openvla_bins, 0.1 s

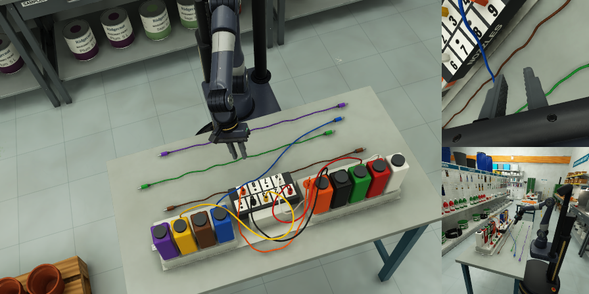R 64 28 1539, 30 77 56, -91 5 42, 24. Base. Camera 1443, -10 -54 -83

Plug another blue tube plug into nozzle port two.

147 118 135 143 138 132 56 128 128 128
